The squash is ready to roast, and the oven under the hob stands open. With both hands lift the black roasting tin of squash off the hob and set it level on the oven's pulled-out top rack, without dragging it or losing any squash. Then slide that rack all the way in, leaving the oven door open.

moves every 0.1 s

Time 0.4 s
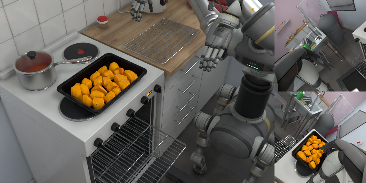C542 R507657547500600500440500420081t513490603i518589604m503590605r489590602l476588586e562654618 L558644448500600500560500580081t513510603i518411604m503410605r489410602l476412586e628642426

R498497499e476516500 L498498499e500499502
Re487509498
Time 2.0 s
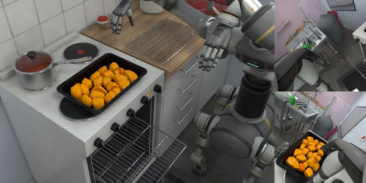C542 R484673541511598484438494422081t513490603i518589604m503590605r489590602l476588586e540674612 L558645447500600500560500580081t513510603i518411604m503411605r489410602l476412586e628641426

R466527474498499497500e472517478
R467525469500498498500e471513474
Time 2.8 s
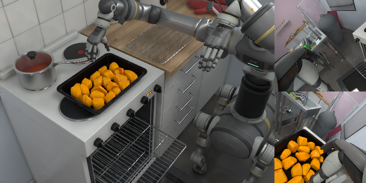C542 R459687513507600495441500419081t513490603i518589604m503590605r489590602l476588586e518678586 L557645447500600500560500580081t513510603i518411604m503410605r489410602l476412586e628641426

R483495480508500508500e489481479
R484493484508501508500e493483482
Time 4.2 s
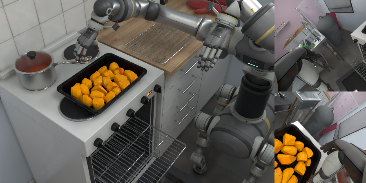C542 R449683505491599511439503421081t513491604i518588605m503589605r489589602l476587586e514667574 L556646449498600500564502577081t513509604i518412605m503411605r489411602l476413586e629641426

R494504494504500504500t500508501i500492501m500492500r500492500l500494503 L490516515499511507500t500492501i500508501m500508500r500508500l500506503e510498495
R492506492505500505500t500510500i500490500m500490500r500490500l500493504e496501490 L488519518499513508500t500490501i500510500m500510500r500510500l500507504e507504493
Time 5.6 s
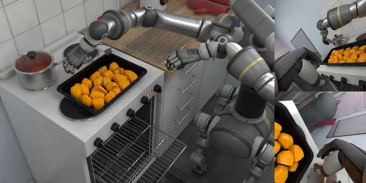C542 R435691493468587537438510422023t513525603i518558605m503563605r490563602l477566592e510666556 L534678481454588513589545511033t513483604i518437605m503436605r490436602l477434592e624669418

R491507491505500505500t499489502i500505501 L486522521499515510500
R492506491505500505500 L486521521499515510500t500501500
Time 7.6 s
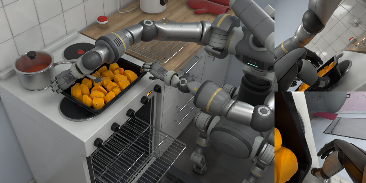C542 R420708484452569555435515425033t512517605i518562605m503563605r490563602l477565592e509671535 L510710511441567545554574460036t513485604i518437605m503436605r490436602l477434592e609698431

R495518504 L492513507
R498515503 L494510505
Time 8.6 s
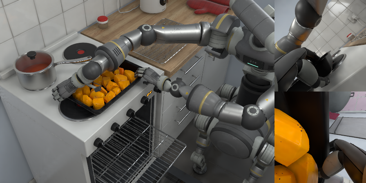C542 R419720486452569555435514425033t512517605i518562605m503563605r490563602l477565592e508677536 L504720515441567545554574460036t513485604i518437605m503436605r490436602l477434592e604705439

L500500500
Rt500503500i500499500m500499500r500498500l500499500 Lt500499500i500501500m500502500r500502500l500502500
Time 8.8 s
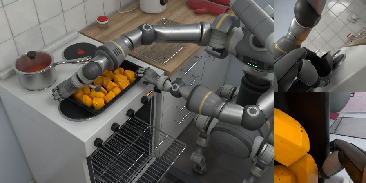C542 R419720486452569555435514425033t512517605i518562605m503563605r490563602l477565592e508676536 L504720515441567545554574460036t513485604i518437605m503436605r490436602l477435592e604705439

R501500501500501500500t500506500i500495500m500495500r500495500l500495500 Lt500495500i500505500m500505500r500505500l500505500
Rr500495500 L500501501r500505500l500505500
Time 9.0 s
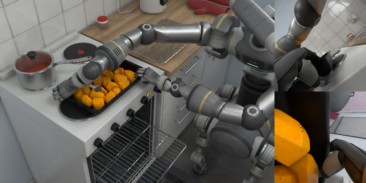C542 R420720487452569555435514426027t512520605i518559605m503560605r490560602l477562592e508676536 L504720515441567545554574460030t513482604i518439605m503439605r490439602l477438592e604705439

Rt500505500i500495500m500495500r500495500l500495500 Li500505500m500505500r500505500l500505500
Rt500504500i500495500m500495500r500495500l500495500 Lt500496500i500505500m500505500r500505500l500505500
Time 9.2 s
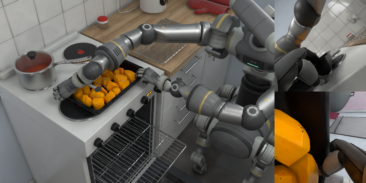C542 R420720487452569555435514426022t512523605i518557605m503558605r490557602l477559592e508676537 L504721515441567545554574460025t513480604i518442605m503442605r490442602l477440592e604705439

Rt500504500i500495500m500495500r500495500l500495500 Li500504500m500505500r500505500l500505500
Rt500504500i500495500m500495500r500495500l500495500 Lt500496500i500505500m500505500r500505500l499500500
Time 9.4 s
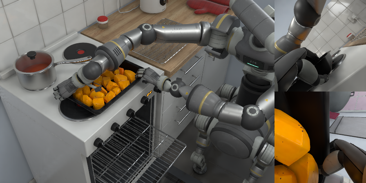C542 R420720487453569555435514426016t513525605i518553605m503554605r490554602l477556592e508676537 L504720515441567545554574460020t513478604i518445605m503445605r490445602l477442592e604705439

Rt500504500i500495500m500495500r500495500l500495500 Lt500496500i500505500m500505500r500505500l500499500
Rt500505500i500495500m500495500r500495500l500495500 L500500499t500496500i500501500m500505500r500505500
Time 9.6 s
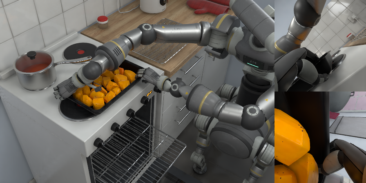C542 R420720487453569555435514426012t513526605i518551605m503551605r490551602l476553592e508676537 L504720515441567545554574460016t513476604i518446606m503448605r490448602l477441592e604705439

Rt500499500i500495500m500495500r500494500l500494500 Lt500496500i500499500m500505500r500505500
Rt500499500i500495500m500495500r500494500l500494500 Lt500496500m500505500r500505500
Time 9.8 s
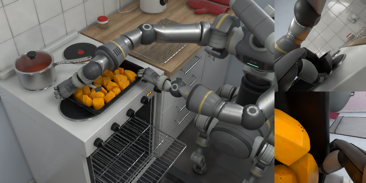C542 R420720487453569555435514426009t512526605i518548605m503548605r489549603l476549592e508676537 L504720515441567545554574460013t513474604i518445606m503451605r489450603l477441592e604705439

Ri500495500m500495500r500500499l501494500 Lt500496500m500505500r500501500
Ri500495500m500495500l501495500 Lt499496500m500500499r500500499
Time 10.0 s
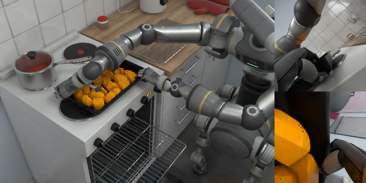C542 R420720487453569555435515426007t512525605i518545606m503545605r489548603l477546592e508676536 L504720515441567545554574460010t513471604i518445606m503452606r489450603l477441592e604705439

Rt501508498i500497499m500499499r500497499l500496500 Lt499496500
Rt502519494i499492496m500498498r500498499l501498499 Lt500496500m500499499
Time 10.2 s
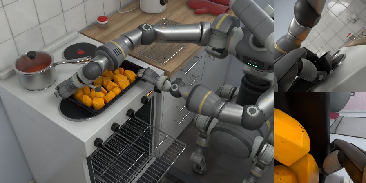C542 R420720487453569555435515426004t513527605i518543606m503544605r489548602l476545593e508676536 L504720515441567545554574460009t512469604i518445606m503451605r489449602l477441592e604705439

Rt503529487i499487492m500495496r500497499l501497499 Lt500496500
Rt505536480i499485490m500493496r501495498l502496499 Lt500496500
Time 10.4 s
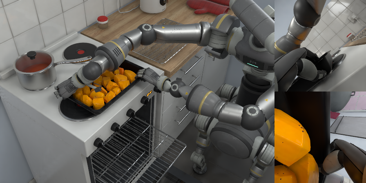C542 R420720487453568556434515426000t513529604i516540604m503541603r489548602l475545592e508676536 L504720515441567545554574460007t513467604i518445606m503450605r489449602l477441592e604705439

Rt505537479m501494497l503496499 Lt500496500
Ri501484491m501494497r501494498l502497499 Lt501491497i500506499m500503499r500502499
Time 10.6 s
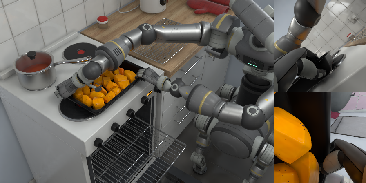C542 R420720487453568556434515426000t513532603i517541604m504541603r490548602l477542592e508676536 L504720515441567545554574460005t513465605i518445606m503450605r489449602l477441592e604705439

Rt504533481m501493497r501493497 Lt503478489i499514496m500507497r501504499l500501500
Rm500492496 Lt505468479i499520492m501511495r501506498l500502500
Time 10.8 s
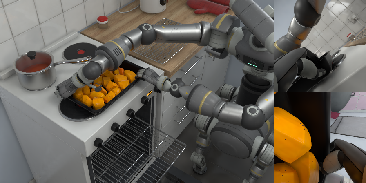C542 R420720487453568556434515426000t513532603i517541604m504541603r490548602l477541591e508676536 L504720515441567545554574460000t513462604i517448605m503451605r490449602l477441592e604705439

Lt505469479i499519492l500503500
Li500519492m501512494r500506497l500503500
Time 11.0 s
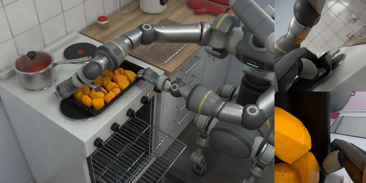C542 R420720487453568556434515426000t513531603i517541604m504541603r490547602l478541591e508676536 L504721515441568545554574459000t514461603i516449604m504452605r490450602l477442592e604704439

Lt503471481i501518493r500507497l501504500
L500500500
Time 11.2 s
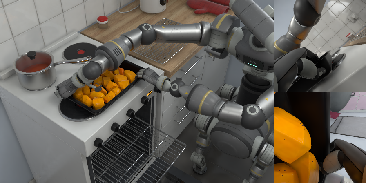C542 R420720487453569556434515426000t513531603i517541604m504541603r490547602l478541591e508676536 L504721515441568544554574459000t515461603i519449604m505452605r489450602l477443592e604704439

R500499499 Li499517493r501506498
R500499500 L501501501500500501500
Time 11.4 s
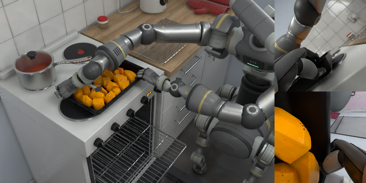C542 R420720487453569556434515426000t513532603i517541604m504541603r490547602l478541591e508676537 L504721515442568544555573460000t516462603i520449604m505452605r489450602l478443592e604704439

L501502502
R500499500
hold
R500499501
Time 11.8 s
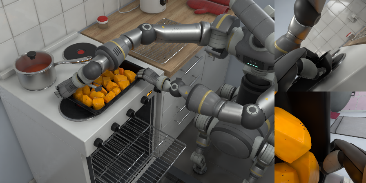C542 R420720487453569556435515426000t513532603i517541604m504541603r490547602l478541591e508676537 L504721515442568544554573459000t516461603i519449604m505452605r490450602l478443592e604704439

Rt504532482m501491495r500494497 Lt500471481l500503499
hold
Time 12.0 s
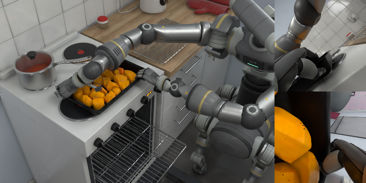C542 R420720487453569556435515426000t513532603i517541604m502541603r490548602l478541591e508676537 L504721515442568544554573459000t516461603i519449604m505452605r490450602l478443592e604704439

hold
R500495500500500501500 L500497501501500501500
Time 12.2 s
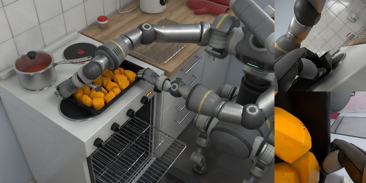C542 R420720487453568556435515426000t513532603i517541604m502541603r489548601l477541591e508676537 L504721515442568544555573459000t516462603i519449604m505452605r490450602l478444591e604704439

R500491500501500502500 L500492501502500502500
R501487500502499502500 L501487501503500502500t499473483i497515494m499510495l501502500
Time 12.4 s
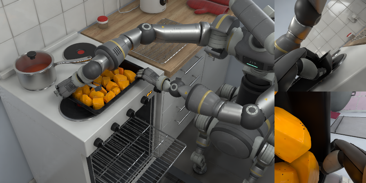C542 R420719487452567557435516426000t513532603i517542604m502541603r489547601l477541591e508676537 L503720515442567545554574460000t515463603i519450604m505453605r490451602l478444591e603704439

R503485499 L503483500503500502500t499471482
R508487495501500501500t503531482m503491493 L508485496503500503500t500469480r501506498
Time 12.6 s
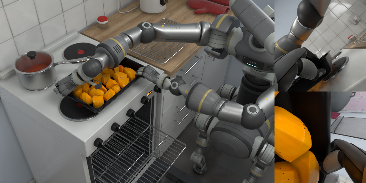C542 R420716487452566557435517426000t513532603i517542604m502541603r489548601l478541591e508674537 L504716515441566547554575461000t514463603i516451604m503453605r490451602l478444591e604703438

R512492491 L512488491
R516495487 L516491486
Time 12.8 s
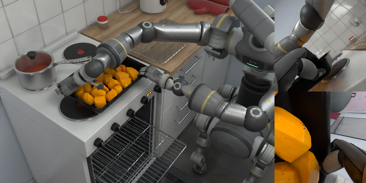C542 R423715485452566558435518426000t513532603i517542604m502541603r489548601l477541591e508674537 L507715513441565547553576462000t514463603i516451604m503453605r490452602l478444591e606703436

R520495486 L520492485
R519493487 L519494487
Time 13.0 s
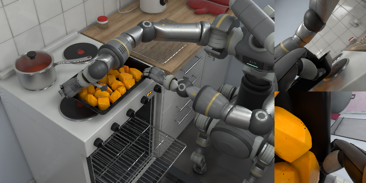C542 R427714482452566558435517426000t513532603i517542604m502541603r489548601l477541591e508673537 L511714510441565547553576462000t514463603i516451604m503453605r490452602l478444591e609704432

R514495490 L513495490
R507498495t502531483i499484491m502489493 L507497495r500506497l500501500
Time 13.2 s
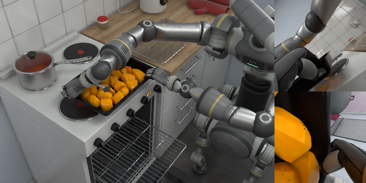C542 R430713480452566558435517426000t513532603i517542604m502541603r489548601l477541591e508672537 L513713508441565547553576462000t514463603i516451604m503453605r490452602l478444591e612704429

R503499499
R502498500499500502500 L501497500
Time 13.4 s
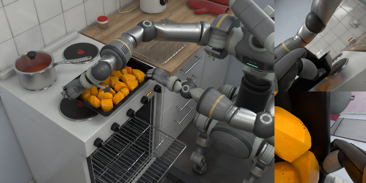C542 R430713480452566558435517426000t513532603i518542604m504542603r490548601l478541591e508672537 L514714508441565547553576462000t514463603i516451604m503453605r490452602l478444592e612704429

hold
R501498500 Lt500470481l500502500
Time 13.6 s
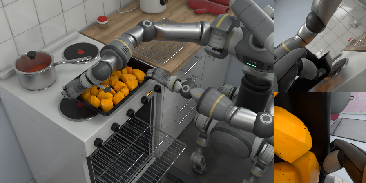C542 R430713480451566558434516426000t513532603i518542604m505542603r490548602l478541591e508672537 L514713508441565547553576462000t514463603i516451604m503453605r490452602l478444592e612704429

Ri498485492
R503498499 L503497498
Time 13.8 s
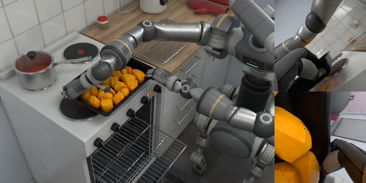C542 R430713479452566558434517426000t513532603i518542604m505542603r490548602l478541591e508672537 L514714508441565547553576462000t513463603i515451604m503453605r490452602l477444592e612704429

R512498492e501496498 L511497491
R521497483e502494495 L521497483
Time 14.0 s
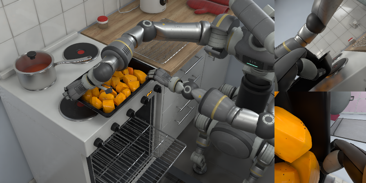C542 R433714477452566558434517426000t513532603i518542604m505542603r490548602l478541591e509672537 L517713506441565547553576462000t513463603i515451604m503453605r490452602l477445592e614703427

R531496474e502495492 L531497474500499501500l499502499
R537497470499500500500e502496489 L537497469
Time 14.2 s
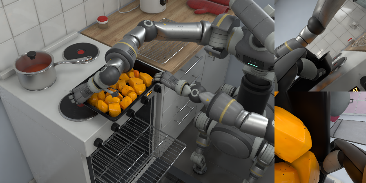C542 R440714471452566558434517426000t513532603i518542604m505542603r490548602l478541591e509671534 L524713500441565547553576462000t513463603i515451604m503453605r490452602l477445591e620703422

R540496468498500500500e503495486 L539496467500500500500
R541495467e504495482 L541495467499500500500
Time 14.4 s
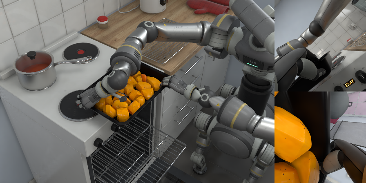C542 R448713464452567557434516426000t513532603i518542605m505542603r490548602l478541591e510670531 L532713492441566547553575461000t513463603i515451604m503454605r490452602l477445591e629701416

R541496467t502530483m500488491e505495479 L541495467
R541498467499500501500e506496477 L540497466
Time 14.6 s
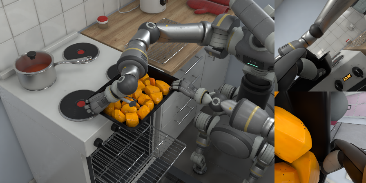C542 R457713457452567557434516426000t513532603i518542604m504542603r490548602l478541591e511669526 L541713485441566546554575461000t513463603i515451604m503454605r490452602l476445591e639698410

R540497467498500501500e507497476 L540497466500499501500
R541496468e509497474 L541496467499499501500
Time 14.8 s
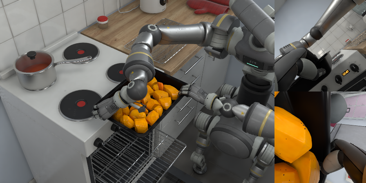C542 R466713449452567556434515426000t513532603i518542604m504542603r490549602l478541591e512668521 L550712478441567545553575460000t513463603i515451604m503454605r490452602l476445591e650695406

R541501468e510499472 L541501467
R538509468498500500500e511503471 L538508467500500500500t499470481m501510494l500502500
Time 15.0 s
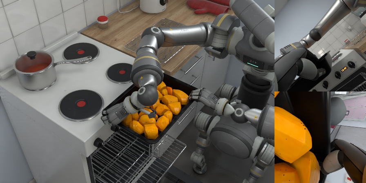C542 R475714442452568556434515426000t513532603i518542604m504542603r490549602l478541591e515668515 L559714471441567545554574460000t513463603i515451604m503454605r490452602l476445591e661690404

R531522472e510510473 L532520470500500500500
R524531478e509515476 L524531476
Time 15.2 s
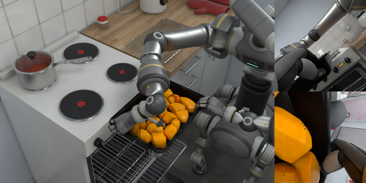C542 R481720436453568556434515426000t513532603i518542604m504542603r490549602l478541591e517670508 L565719465441567545554574459000t513463603i515451604m503454605r490452602l476445591e670687404

R514542486e507522482 L514543484
R505547492e505525488 L506548490
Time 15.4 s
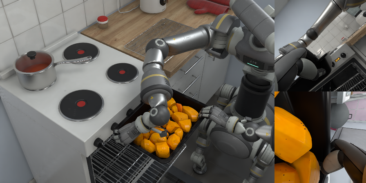C542 R484730433453568556434515426000t513532603i518542605m503542603r490549602l478541591e519675504 L568730462442567545554574459000t513463603i515451604m503454605r490452602l476445591e673692404

R500549497t502529484i498485493m501487491e504526490 L501549495
R499549498e505527491 L500550497
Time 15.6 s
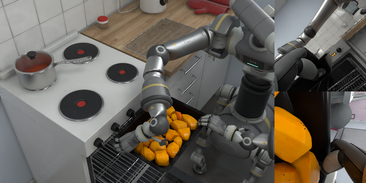C542 R484742433453568556434515426000t513532603i518542605m504542603r490549602l478541591e520681501 L568741461442567545554574459000t513463603i515451604m503454605r490452602l476445591e672698405

R498549498e507528491 L499550497
R498549498e509529490 L499549497
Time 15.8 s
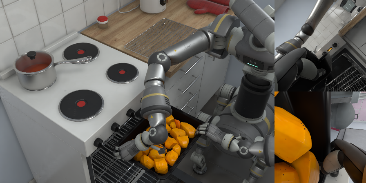C542 R483753432453568556434515426000t513532603i518542605m504542603r490548602l478541591e522687499 L567753460442568545554574459000t513463603i515451604m503454605r490452602l476445591e670705407

R498549499e511531489 L499548497
R498550498e514532488 L499548497
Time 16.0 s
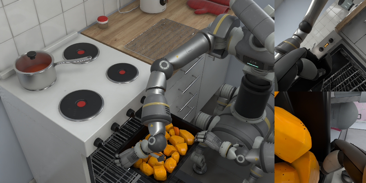C542 R483765431453568556434515426000t513532603i518542605m504542603r490548602l478541591e525694496 L567764460442568545554574459000t513463603i515451604m503454605r490452602l476445591e668712409

R498550498e518534487 L498548497t498470482l500503500
R497548499e523535487 L498548498
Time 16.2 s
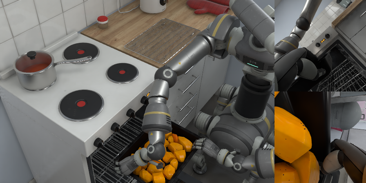C542 R482776431453568556434515426000t513532603i518542605m504542603r490548602l478541591e529702493 L566776459442568545554574459000t513463603i515451604m503454605r490452602l476445592e665718411

R496544502e524534489 L497543501
R494539506e523532492 L495538505
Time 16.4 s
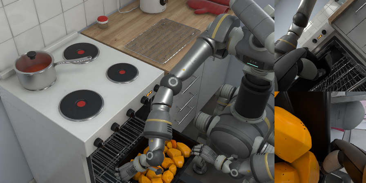C542 R481786431453568556434515426000t513532603i518542605m504542603r490548602l478541591e535709490 L565786459442567545554574459000t513464604i515451604m503454605r490452602l476445592e662724415

R491534512e517527497 L492533511
R488529517e511522502 L489528516
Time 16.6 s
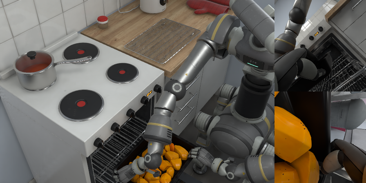C542 R479793434453568556434515426000t513532603i518542605m504542603r490548602l478541591e539716489 L563794462442568545554574459000t512464604i515451604m503454605r490452602l476445592e658730419

R485523522e501516508 L486521521
R483518525t501529485m501486490e493511513 L484517524
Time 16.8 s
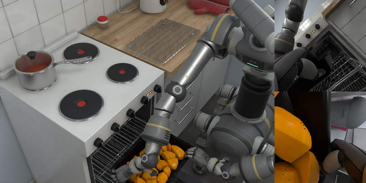C542 R476799439453568556434515426000t513532603i518542605m504542603r490548602l478541591e540720491 L560799467442567545554574459000t512464604i515451604m503454605r490452602l476445592e654734423

R481515528e488507517 L483513526
R481514529e486505518 L483511527
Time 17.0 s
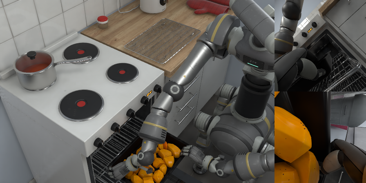C542 R472802445453568556434515426000t513532604i518542605m504541603r490548602l478541591e538721494 L556802473442568545554574459000t513464604i515451604m503454605r490452602l476445592e650738428

R483511526e487504516 L485509525
R486508522e491504513 L488508520
